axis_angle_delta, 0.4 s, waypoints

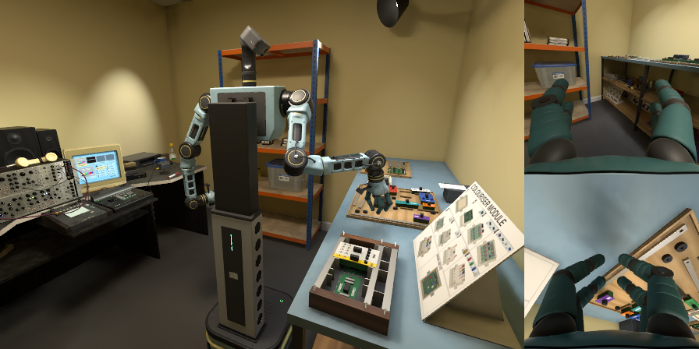R 73 -584 944, 18 -16 -97, 74 68 2, 17, tips 18 -16 131, 19 17 131, -19 16 131, -19 -17 131. L 205 261 848, 83 -54 10, -55 -83 4, 112, tips 19 66 131, 19 -66 131, -19 -66 131, -19 66 131. Base. Camera -1056 -601 1401, 86 43 -28, 44 -90 -2

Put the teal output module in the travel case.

right position: 17.1 0.6 -0.6; rotation: -0.01 -0.01 1.00 26.8; gripper: 1.7; thumb: 0.0 0.0 0.0; index: 0.0 0.0 0.0; middle: 0.0 -0.1 0.0; ring: 0.0 0.1 0.0
left position: 0.0 0.0 0.0
base: 0.0 0.0 0.0
